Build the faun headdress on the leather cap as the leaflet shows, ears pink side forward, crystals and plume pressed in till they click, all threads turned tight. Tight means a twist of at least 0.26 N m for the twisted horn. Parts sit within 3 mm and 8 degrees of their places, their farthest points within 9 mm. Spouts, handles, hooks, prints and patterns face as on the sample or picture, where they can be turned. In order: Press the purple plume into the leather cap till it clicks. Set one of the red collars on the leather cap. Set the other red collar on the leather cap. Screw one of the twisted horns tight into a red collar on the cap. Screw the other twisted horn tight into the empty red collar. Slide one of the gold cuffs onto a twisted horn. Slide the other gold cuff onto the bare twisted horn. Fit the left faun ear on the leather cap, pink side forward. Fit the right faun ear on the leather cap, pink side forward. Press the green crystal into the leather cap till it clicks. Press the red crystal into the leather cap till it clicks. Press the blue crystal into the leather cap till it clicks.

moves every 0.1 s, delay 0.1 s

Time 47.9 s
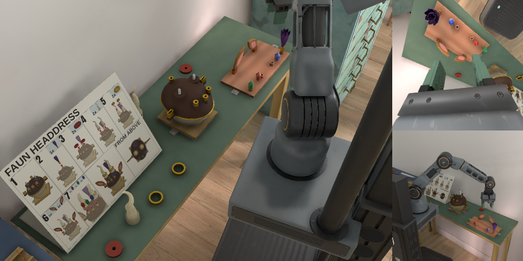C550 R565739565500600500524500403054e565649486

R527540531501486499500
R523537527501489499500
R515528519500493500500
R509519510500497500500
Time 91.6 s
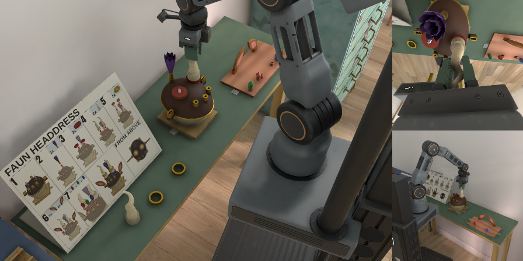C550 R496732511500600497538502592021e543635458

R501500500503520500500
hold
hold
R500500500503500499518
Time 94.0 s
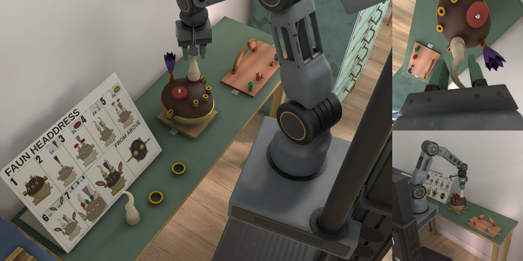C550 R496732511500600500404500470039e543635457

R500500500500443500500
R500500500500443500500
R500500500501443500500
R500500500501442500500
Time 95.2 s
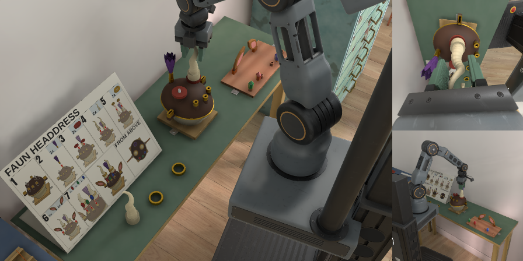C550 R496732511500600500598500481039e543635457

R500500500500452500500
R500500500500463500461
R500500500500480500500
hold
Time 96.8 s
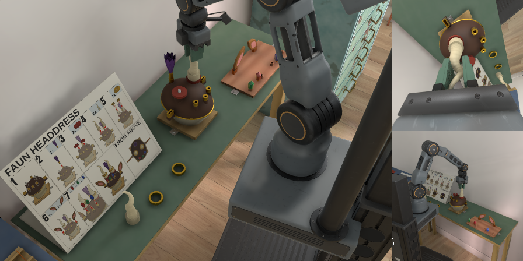C550 R496732510501600497546497411020e543635457

R499500501503555500500
R499500501503555500500
R499500501503555499500
R500500501502555498500
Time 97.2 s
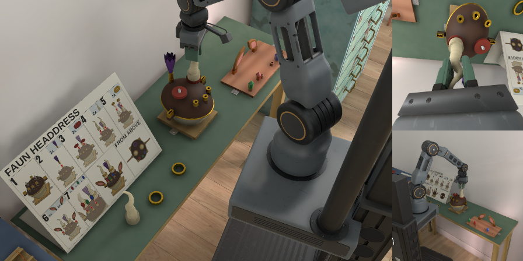C550 R496732510498600498453497412020e543635457

R500500501502555498500
R500500501501555497500
R500500501501555497500
R500500501500555497500
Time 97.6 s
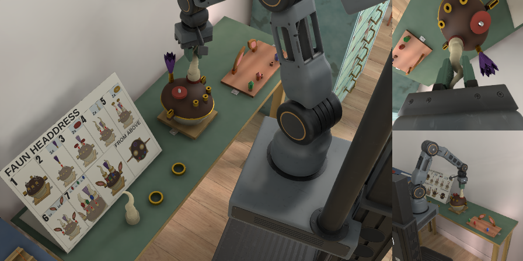C550 R496732511497600500403497476020e543635457

R501500501499556497500
R501500501499555497500
R501500501498555498500
R501500500498554498500
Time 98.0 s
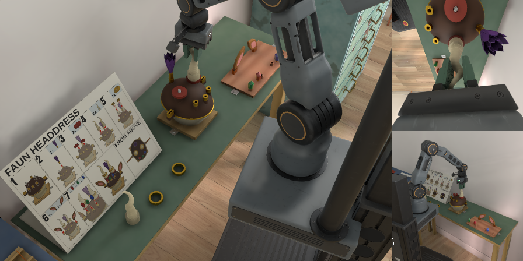C550 R496732511498600502418497557020e543635456

R501500500497547498500
R500500500497538499500
R500500499497524499500
R500500499
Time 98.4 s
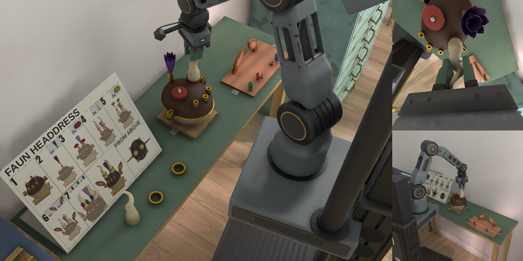C550 R496732511497600504455496589021e544634456

hold
hold
R500500499496503497518
hold
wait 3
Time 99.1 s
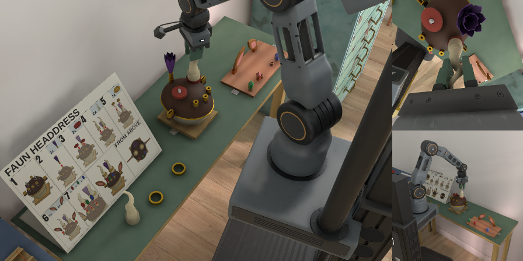C550 R496732511497600503457496590020e544634456

R500500499497502497500
hold
hold
R500501500
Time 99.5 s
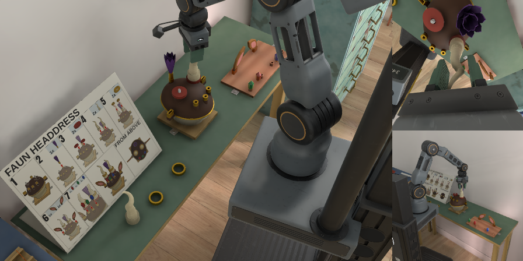C550 R496732511500600500460500592038e543635457

R500501500500500500500
R500500500
hold
hold
R500487500
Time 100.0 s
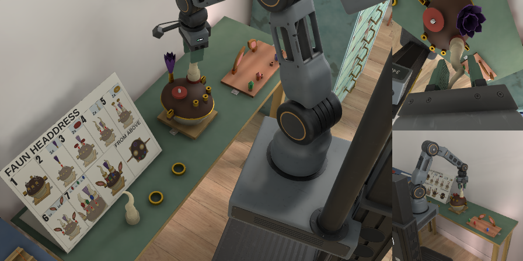C550 R496732511500600500460500592038e543635457

R500473500
R500464498
R498461495500498500510
R492470481500491500500
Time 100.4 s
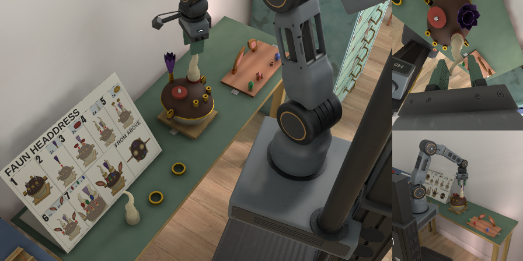C550 R496722511500600500460500592038e546633453

R487484467500483500500
R483496458500475500500
R482505454500469500500
R481510453500467500500
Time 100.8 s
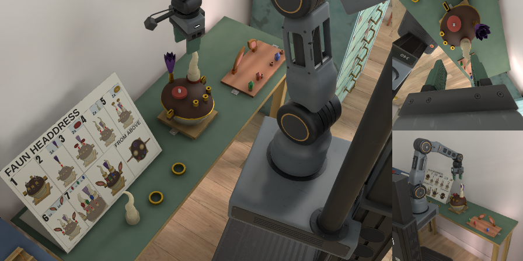C550 R491714498500600501439499579048e550630445

R481513454499467500500
R481515454499467500500
R481516454500468500500
R481517454500468500500
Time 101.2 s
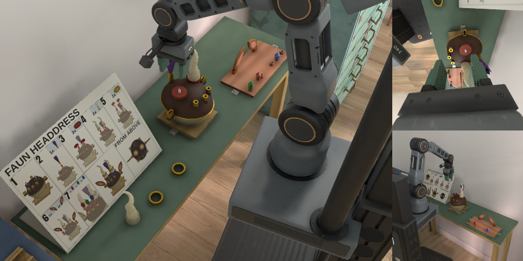C550 R482719477500600501408500539048e549629440

R481519454499468500500
R481520455499468500500
R481520455499468500500
R481520454500468500500
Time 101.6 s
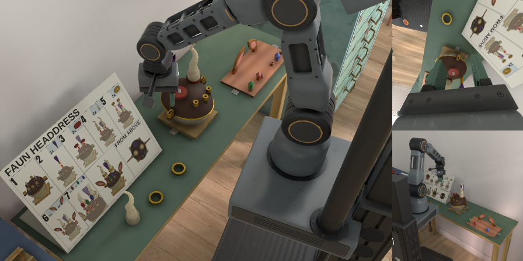C550 R474727456500600501400500491048e544630437

R481521455500468501500
R481522456499468501500
R481523456499468500500
R481523457499467500500
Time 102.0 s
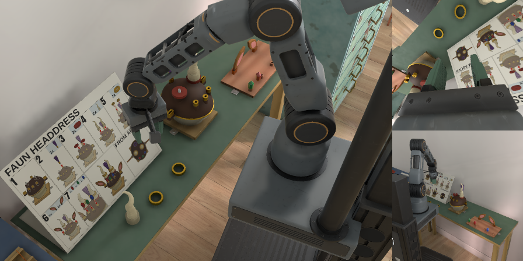C550 R466736436500600501417500445048e534634433

R482524458499468501500
R483525459500472500500
R484524463500478500500
R488521474499486501500
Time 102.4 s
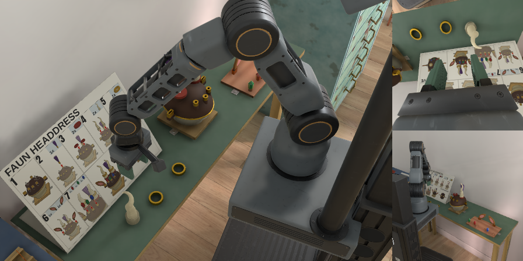C550 R458748415500600501455501411048e520642424

R493516485499493501500
R497508494
R499503498500499500500
R500500500
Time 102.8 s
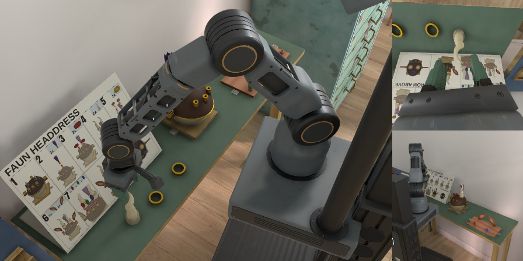C550 R455753409500600500464500407048e517645422

hold
hold
hold
R500510500
R499521500500499500500
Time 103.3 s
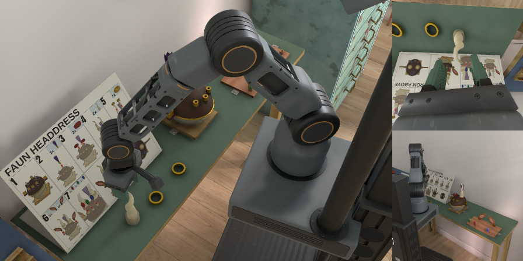C550 R455753409500600500465500406048e517645422

R499527500
R499527500500499500492
R500521500
R500514500
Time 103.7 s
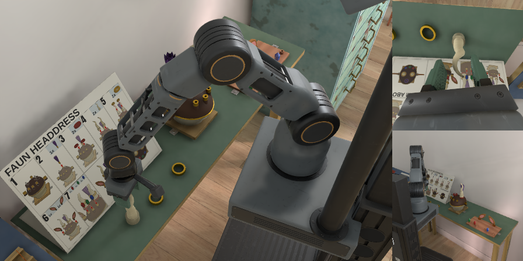C550 R455765409500600500466500406048e510651420

hold
R500501500
R500500500500500500460
hold
